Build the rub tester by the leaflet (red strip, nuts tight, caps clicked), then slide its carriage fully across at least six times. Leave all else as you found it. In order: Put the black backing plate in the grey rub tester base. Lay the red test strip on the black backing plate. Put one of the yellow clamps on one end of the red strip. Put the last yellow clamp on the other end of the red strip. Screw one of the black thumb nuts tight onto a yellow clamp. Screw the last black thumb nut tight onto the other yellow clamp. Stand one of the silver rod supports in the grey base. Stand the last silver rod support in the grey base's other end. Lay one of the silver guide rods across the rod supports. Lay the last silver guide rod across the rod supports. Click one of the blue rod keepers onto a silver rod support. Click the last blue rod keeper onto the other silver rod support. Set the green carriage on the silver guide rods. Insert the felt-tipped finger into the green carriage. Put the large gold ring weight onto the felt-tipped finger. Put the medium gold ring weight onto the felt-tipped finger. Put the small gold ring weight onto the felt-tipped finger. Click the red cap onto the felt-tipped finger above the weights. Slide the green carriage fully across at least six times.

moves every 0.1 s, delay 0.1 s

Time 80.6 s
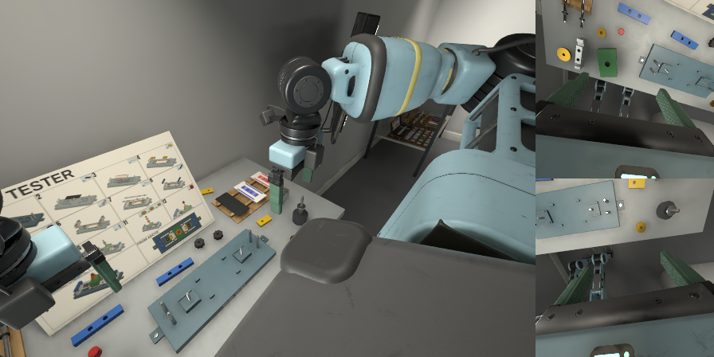C537 R517577339500600499560500580110e594520340 L438582282500600500561500580110e428490215 E447537

hold
B500499500
B501496499
B502491498
B502487497
B503483497
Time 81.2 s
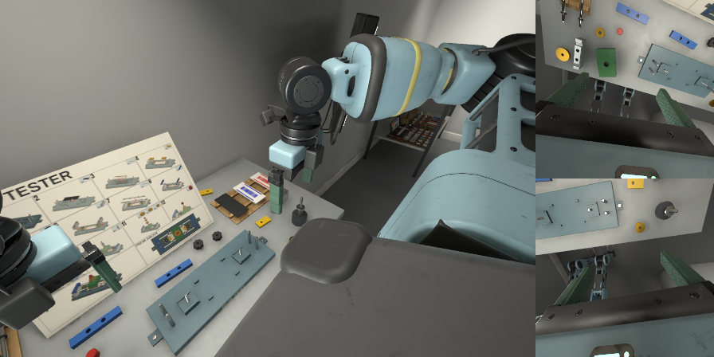C537 R517576339500600500560500580110e595520341 L438582282500600500561500580110e428490216 E447537

B504479496
B504475496
B504472495
B505470494
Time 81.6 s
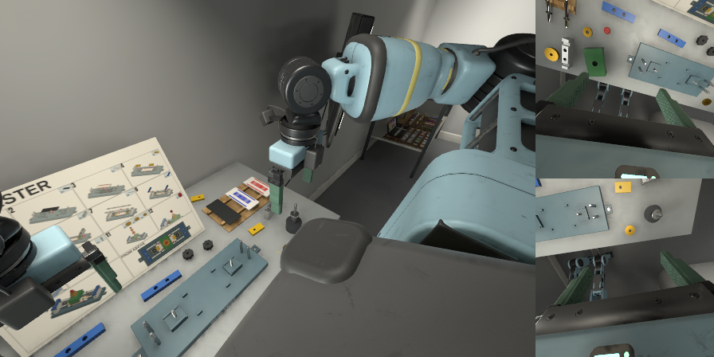C537 R517576339500600500560500580110e595520341 L438582282500600500561500580110e429490217 E447537

B506467493
B506465493
B506463493
B507462493
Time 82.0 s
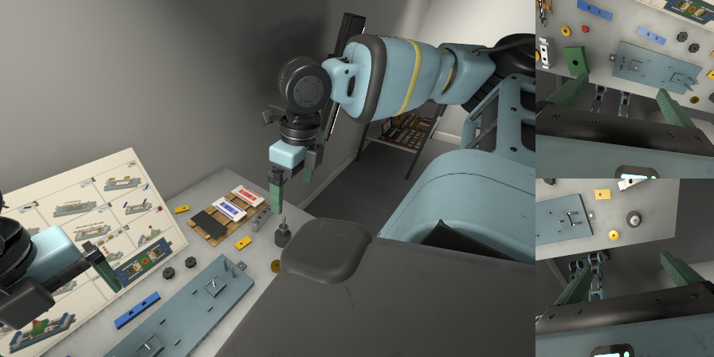C537 R517577339500600499560500580110e596520342 L438582282500600500561500580110e429490217 E447537

B507462493
B507462493
B506462493
B506462493
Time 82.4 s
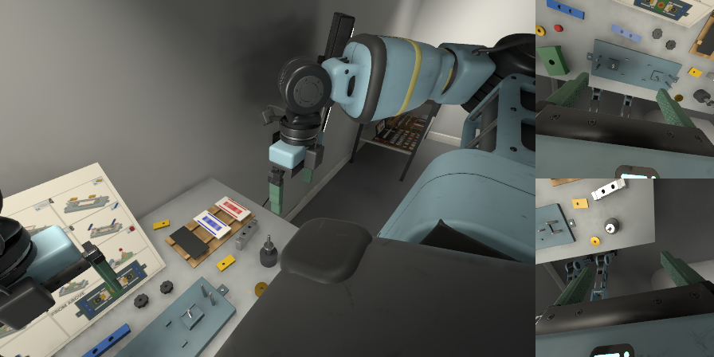C537 R517577339500600499560500580110e596520342 L438582282500600500561500580110e429490217 E447537

B506464493
B506465493
B506468494
B505471494
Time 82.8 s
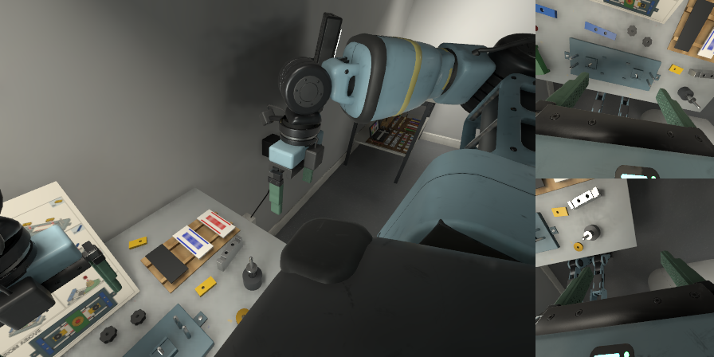C537 R517577339500600499560501580110e594520340 L438582282500600500561500580110e428490215 E447537

B504474495
B504477496
B504481496
B503484497
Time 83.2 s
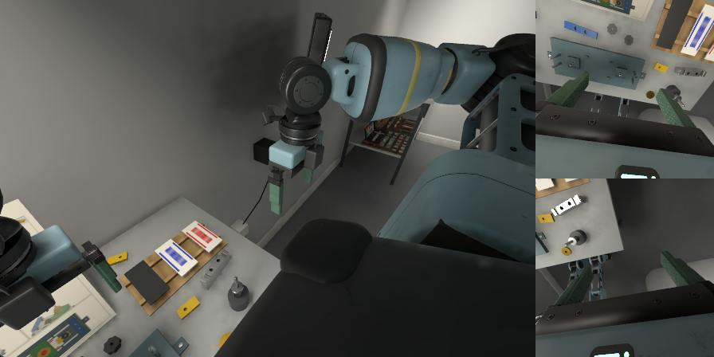C537 R517577339500600499560501580110e594520341 L438582282500600500561500580110e428490216 E447537

B502488498
B501493499
hold
hold
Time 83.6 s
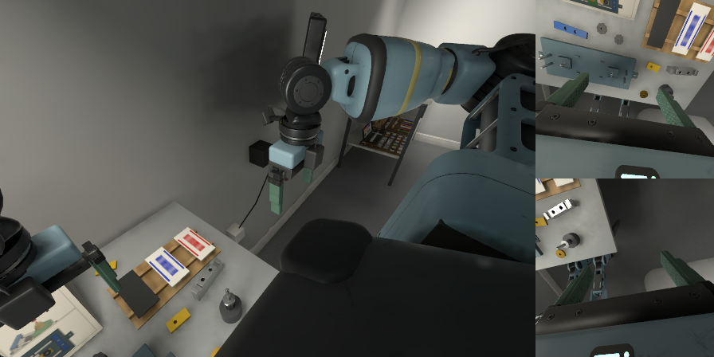C538 R517577339500600499560501580110e594520340 L438582282500600500561500580110e427490215 E447537

hold
hold
hold
E502501
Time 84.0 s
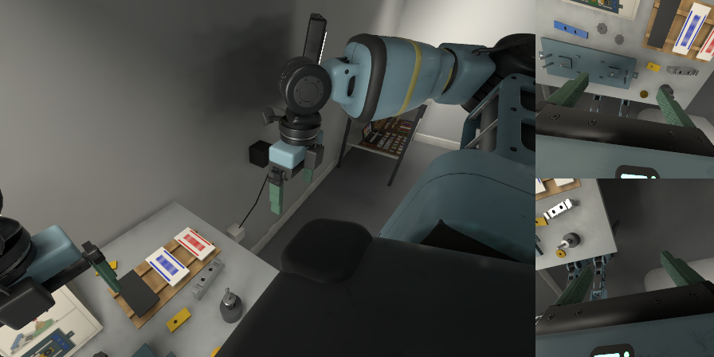C537 R517577339500600499560500580110e594520340 L438582282500600500561500580110e428490215 E447537

E517506
E545516
E580528
E611539
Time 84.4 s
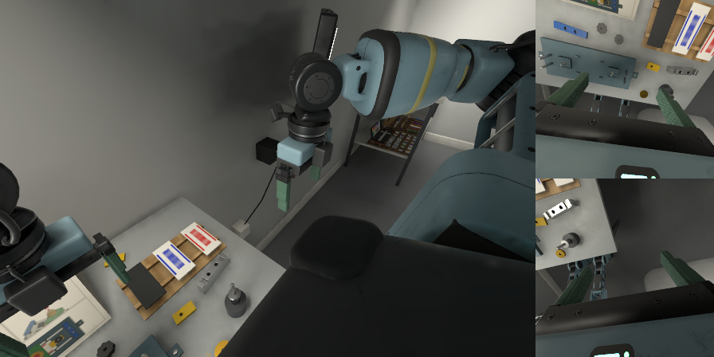C539 R528576337500600499567500574110e605519331 L444581289500600500568500573110e427489223 E453539

E630545
E635547
E625543
E600535
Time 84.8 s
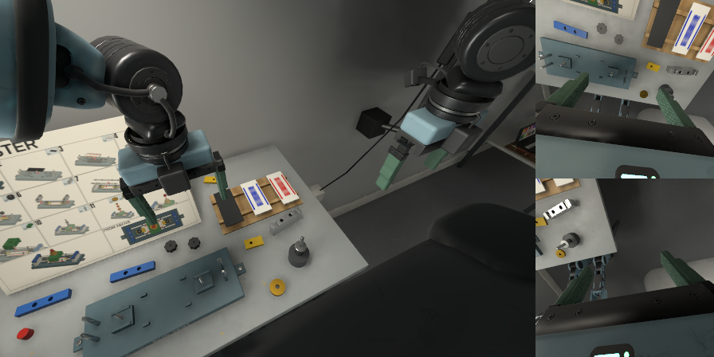C550 R579572312500600500596500529110e642515267 L482578314500600500596500528110e434486266 E483550

E564522
hold
hold
hold
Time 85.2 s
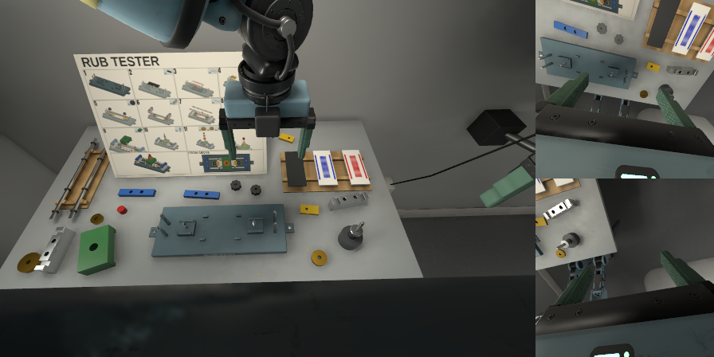C556 R598571290500600500600500502110e646514230 L505576318500600500600500501110e445484285 E499556

hold
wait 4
L499500500499498500500
L497500499499496499500e493504504
L496501498498493499500e488507507
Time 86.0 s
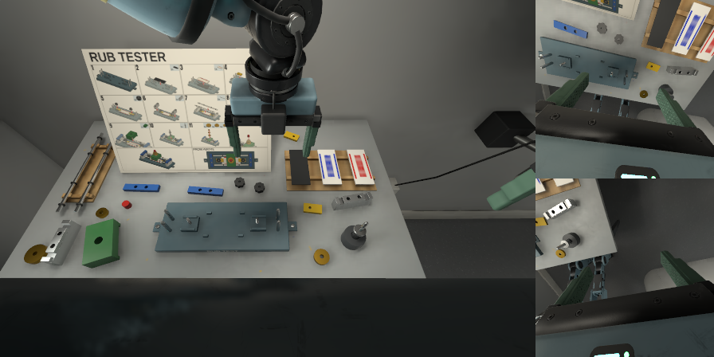C556 R598571289500600500600500501110e645514228 L505576318500600499600500501110e444485286 E500556

L494501498497490499500e485509508
L493501499497488499500e482511509
L491502499497485499500e477515511
L489501500497483499500e474517511
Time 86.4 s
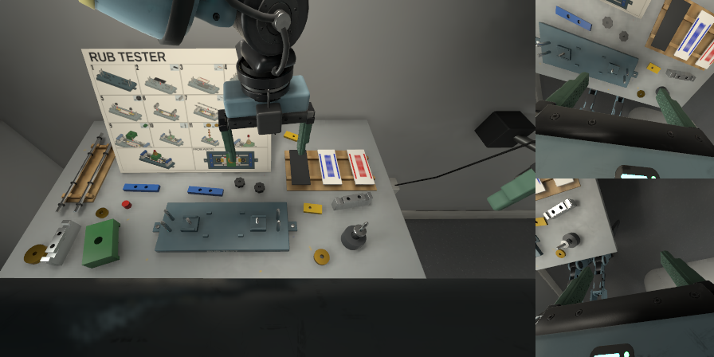C556 R598571289500600500600500501110e646514228 L503576317502600496599499517110e437489290 E500556

L485502501496480499500e471519511
L483502503496478499500e469522510
L480503505497476499500e466525509
L477504506497474499500e465527507
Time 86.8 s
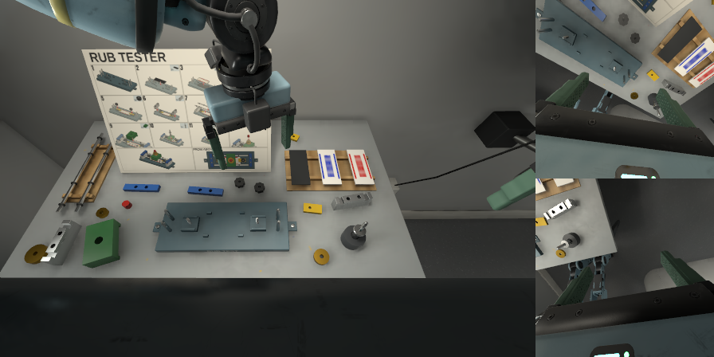C556 R598571289499600500600501501110e646514228 L497577318506599492589499546110e424499295 E500556

L474503508497471500500e465527504
L471506509497469501500e465532503
L468507510498468501500e462533499
L464508511498467502500e463533496
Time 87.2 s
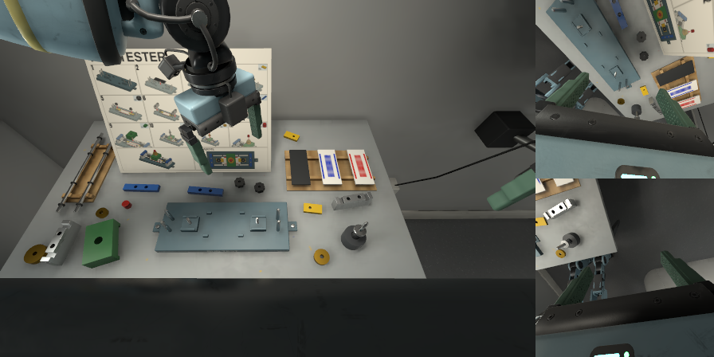C556 R598571289499600500600501501110e646514228 L485579321509599491561501579110e408511296 E500556

L462509511498466502500e465530493
L461510510499466503500e467530489
L459509509500466504500e469526487
L458510508499467504500e471524485
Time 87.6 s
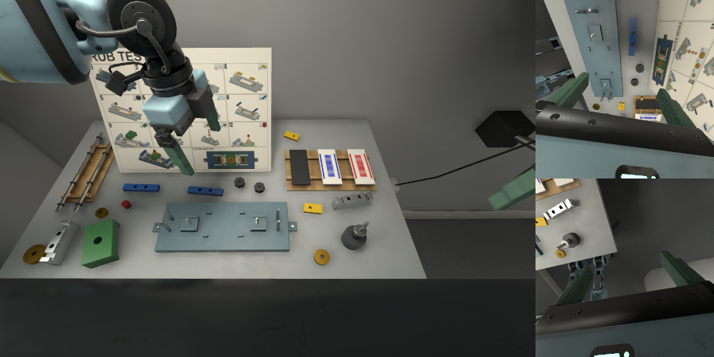C556 R598571289499600500600501501110e646514228 L471582326510599493522504597110e397521293 E500556

L458512506499468504500e473524484
L459510505500469504500e475522483
L462509503501472505500e478518483
L465507502501475505500e483515485
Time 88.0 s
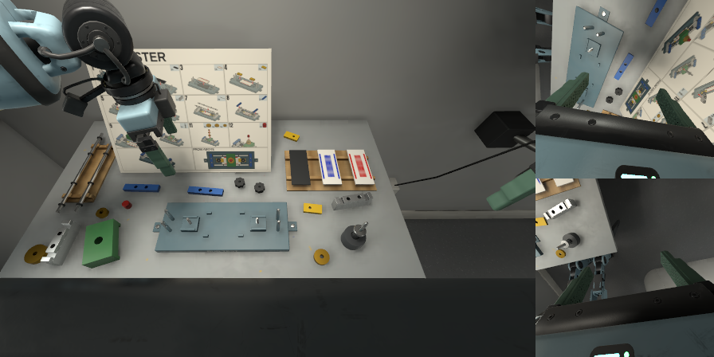C556 R598571289499600500600501501110e646514228 L451587329507600497469505595110e383533284 E500556

L469506501501478504500e485511486
L474506500500482503500e488509488
L480505499500486503500e491508491
L486502499501490502500e494504493
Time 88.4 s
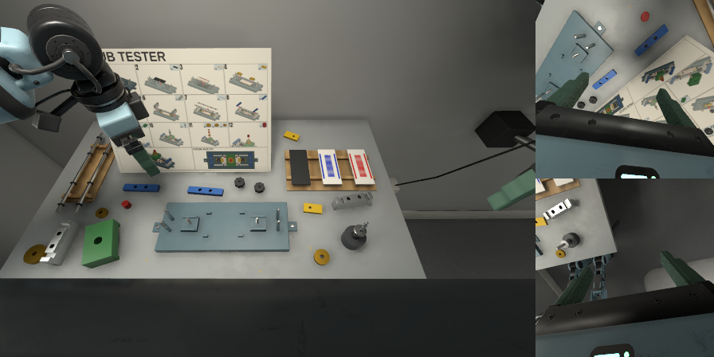C556 R598571289499600500600501501110e646514228 L439589329502600499444502583110e378537280 E500556

L492502499500495501500e497503496
L497499500500498501500
hold
L500501500500500500500
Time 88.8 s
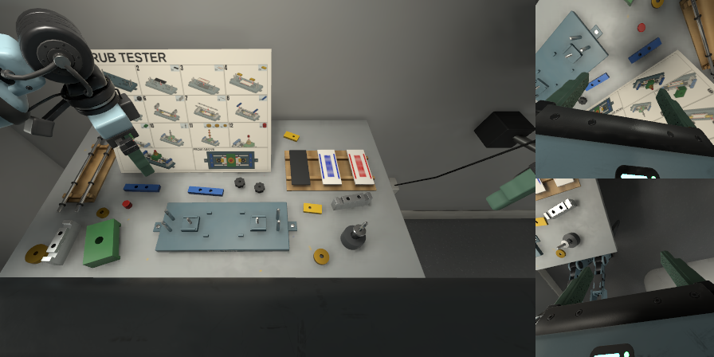C556 R598571289500600500600500501110e646514228 L435591329500600500436500576110e377539278 E500556

hold
L500500500
hold
R501502501500501501500
R502503503501503503500
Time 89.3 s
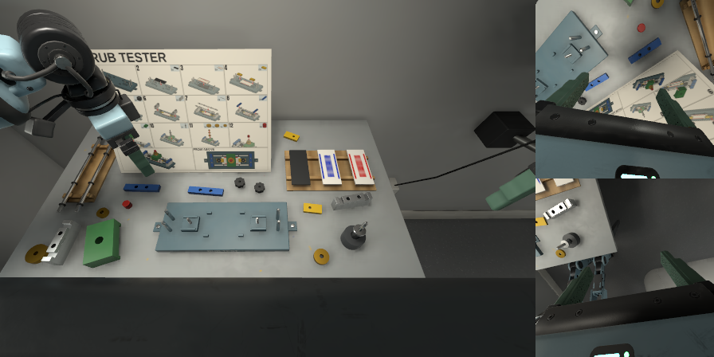C556 R598571289500600500600500501110e646514228 L435591329500600500436500576110e377539278 E500556

R502505504501505504500
R502508505500506505500
R502510506500506506500e506525500
R500512508501507508500e506531501
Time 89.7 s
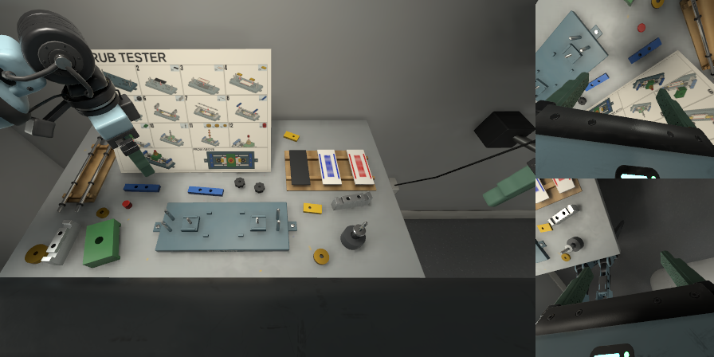C556 R599574291493600501600507493110e648522227 L435591329500600500436500576110e377539278 E500556

R498514510501507509500e505531502
R496516512500507509500e504533506
R491519514499507509500e503537512
R487520516498506510500e500537517
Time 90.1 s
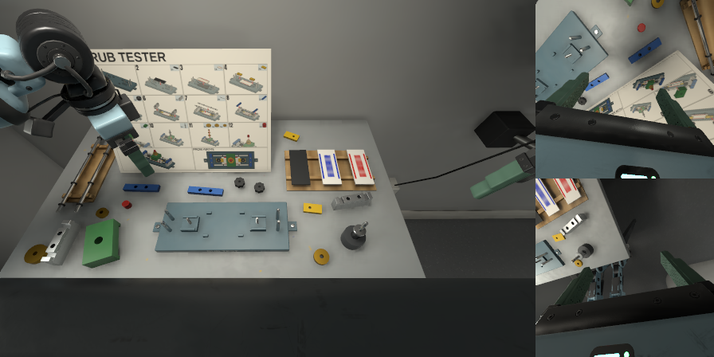C556 R598580296480598503596520483110e649536230 L435590329500600500436500577110e377539278 E500556

R482522518497505510500e498537520
R476521520498504509500e494536526
R470521521497502508500e491535530
R465520522497500507500e487532535
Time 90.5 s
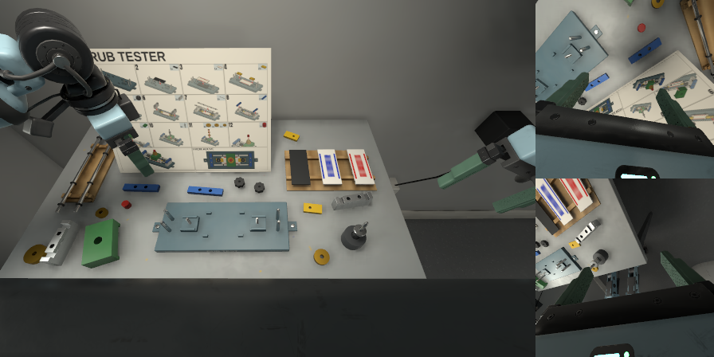C556 R589589303466594501591533475110e647552241 L435590329500600500436500576110e376538278 E500556

R461518523497498505500e484527540
R457515522497497503500e481521543
R454512521497496501500e477515546
R453510519498495499500e474508546
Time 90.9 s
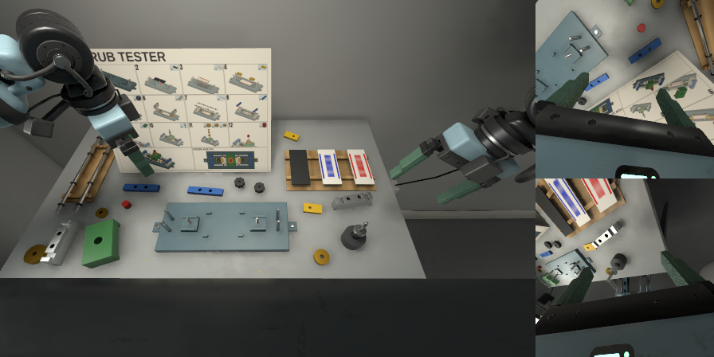C556 R572596313460592494590537477110e639561259 L435590329500600500436500576110e377539278 E500556

R454509518499494496500e472502545
R456507516500494494500e470497544
R459504514501494493500e470492541
R462503512502494492500e470488538
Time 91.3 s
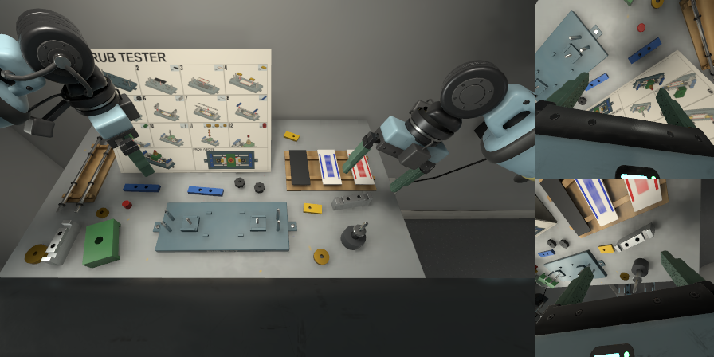C556 R553600320467594489594531484110e626561278 L435590329500600500436500576110e377539278 E500556

R467502511503494490500e470484534
R472501510504495490500e471483529
R476500510504495490500e473480525
R481500509504496490500e475480521
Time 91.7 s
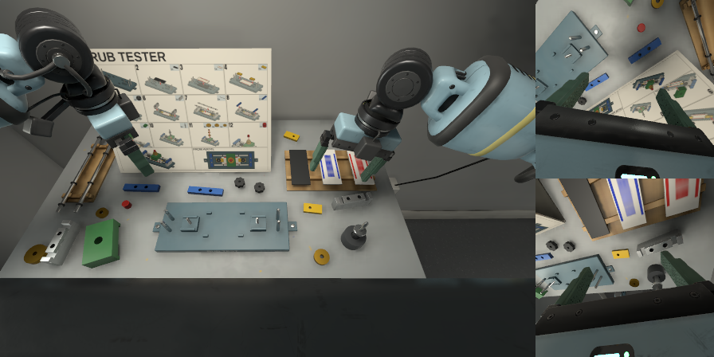C556 R539600325482598492598517493110e614553291 L435590329500600500436500576110e377539278 E500556

R485499508505497491500e477482517
R488499507505498492500e481484513
R491499506504498493500e485487510
R494499505503498495500e487490508
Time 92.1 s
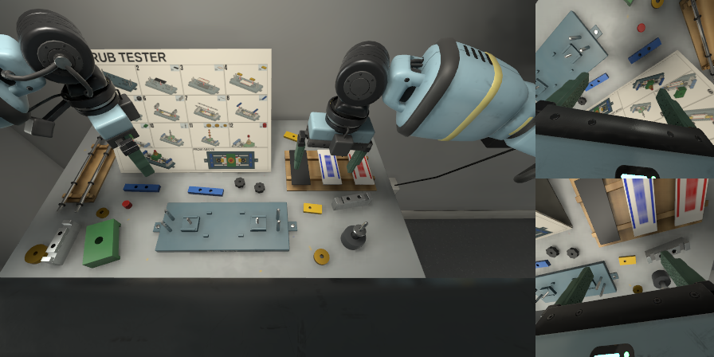C556 R534600328494600497600506498110e606548297 L435590329500600500436500576110e377539278 E500556

R497499504502499497500e493493504
hold
hold
hold
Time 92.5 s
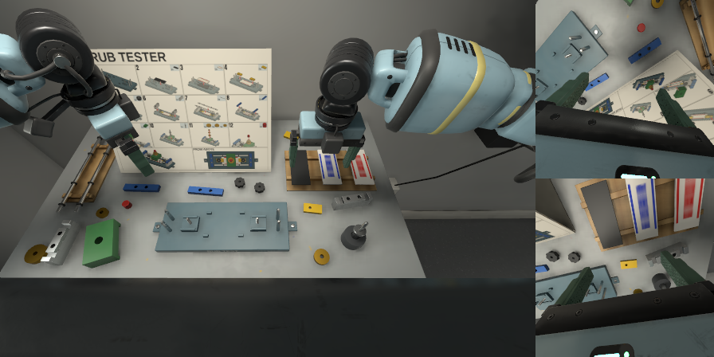C556 R532600330500600500600500499110e603545299 L435590329500600500436500577110e377539278 E500556

hold
R497504505 L496502503500497500500
R495508512500500499460 L491504507500493500500
R493513522500500499460 L487507510500489500500
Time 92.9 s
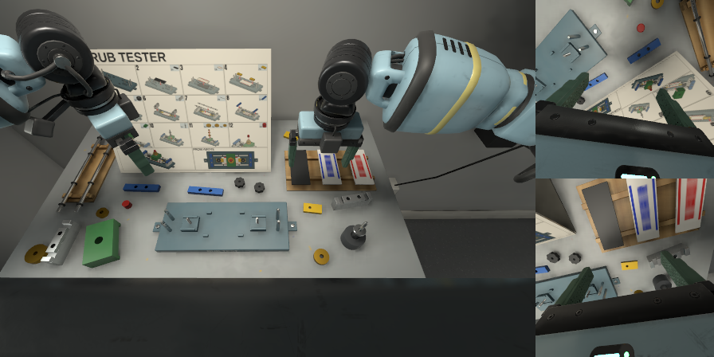C556 R531602332500600500600500500103e601546300 L433591331500600500432500573110e376539278 E500556

R491517529500500500460 L484509513500485500500
R490521531500500500469 L484511514500483500500
R490522528 L486511514500483500500
R493519519501499500500 L486510514501483500500
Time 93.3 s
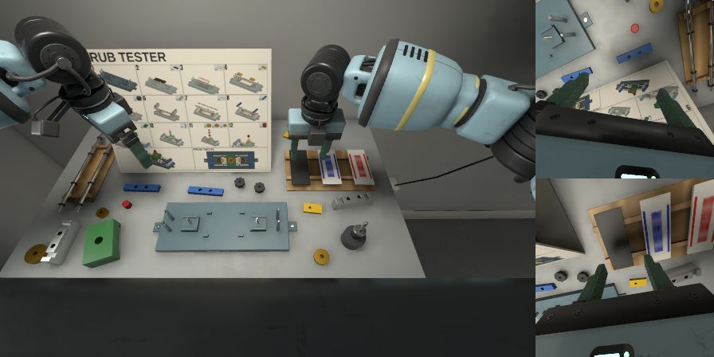C556 R527609343500600499600500500058e594549302 L428595335500600500418500558110e376540277 E500556

R497516509 L486509513501483500500
R499509503 L489510509500487500500
L495510505500491500500
L499507502
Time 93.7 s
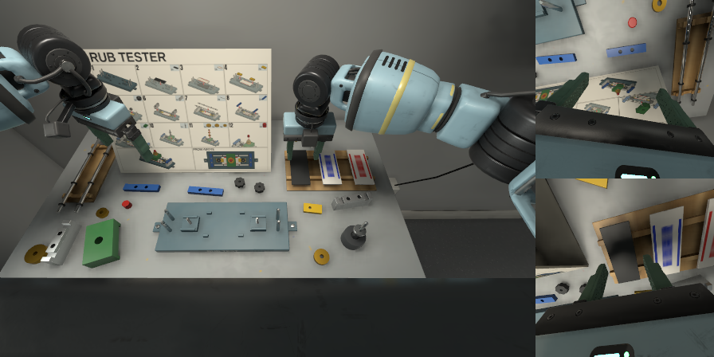C556 R526614347500600500600500500058e589552303 L423599340500600500408500539110e376542278 E500556

hold
hold
hold
R499508499e499501500
R498517499e498505500
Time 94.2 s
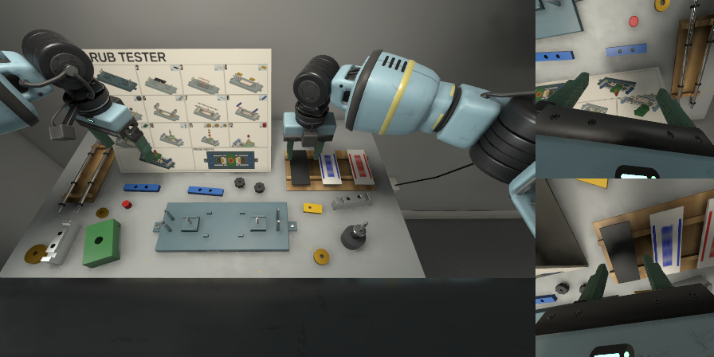C556 R526614347500600500600500500058e589552303 L423600341500600500407500537110e376543278 E500556

R497521498
R498519499
R499512500500499501500
R500507500500499501486
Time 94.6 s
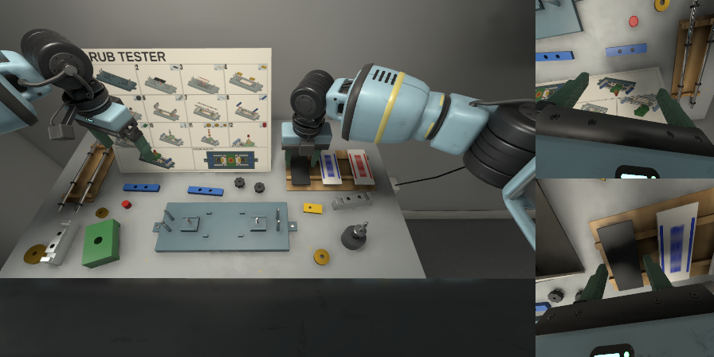C556 R525622346500600500600500500058e588556303 L423600340500600500407500537110e376543278 E500556

R500503500500500500500
hold
hold
R500499499500500500494
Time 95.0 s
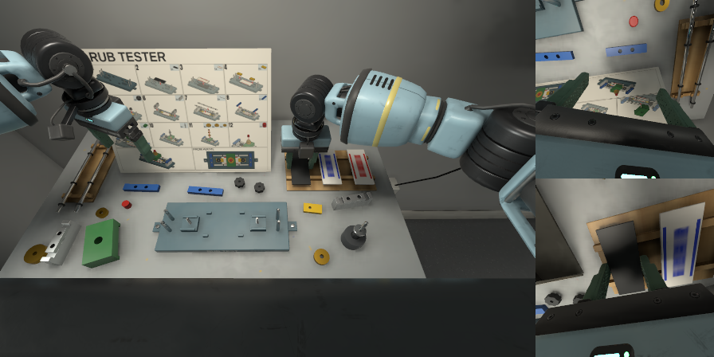C556 R525623346500600500600500501049e588556303 L423600340500600500407500537110e376543278 E500556

R499492498
R498482495500499500500
R493473484500491500500
R486470473500482500500
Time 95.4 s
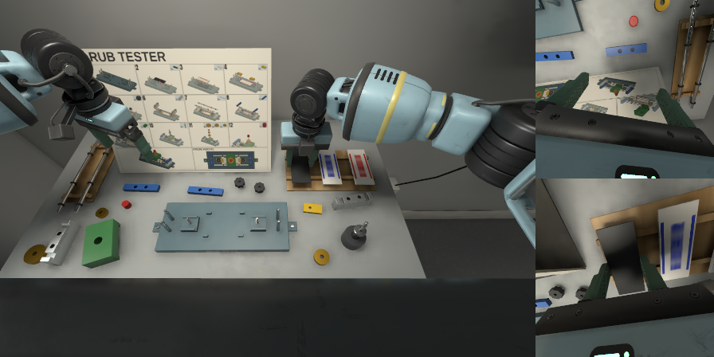C556 R524617343500600500600500506049e589553303 L423600340500600500407500537110e376543278 E500556

R476473467500474500500e494484504
R466480466499469500500
R458488467499466500500
R454494469500464500500
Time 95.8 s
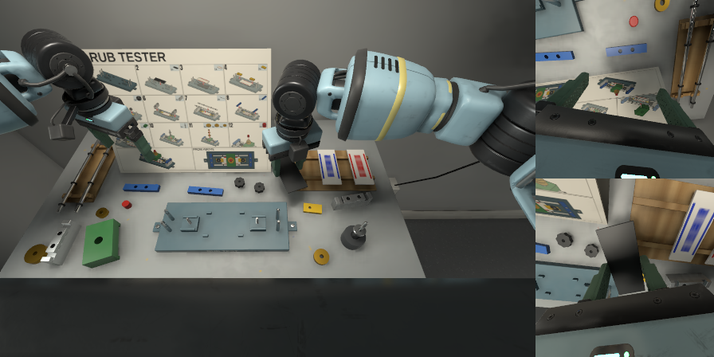C556 R511608329500600500588500548049e584549305 L423600340500600500407500537110e376543278 E500556

R453496470500462500500
R455497470500462500500e461496505
R456499468500463500500
R458502467500464500500
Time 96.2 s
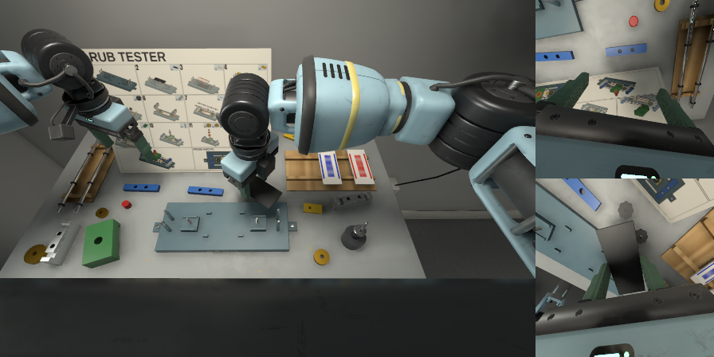C556 R491607315500600500549500587049e568547307 L423600340500600500407500537110e376543278 E500556

R463513469500467500500
R470524474500470500500
R483527484500477500500
R493524493500485500500 L500500500
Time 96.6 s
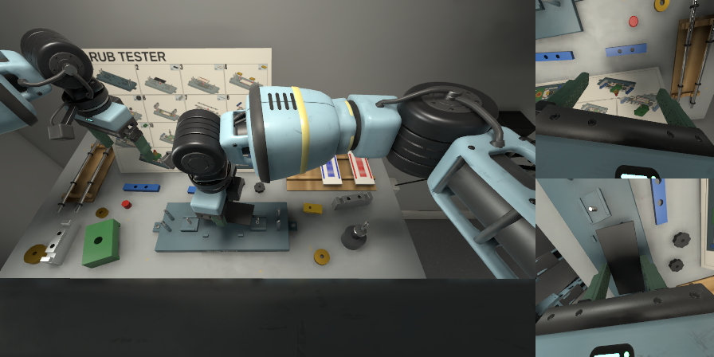C556 R479615304500600500507500600049e555552306 L423600340500600500407500537110e377543278 E500556

R499515499500493500500
hold
R500500500
R500500500500500500500
hold
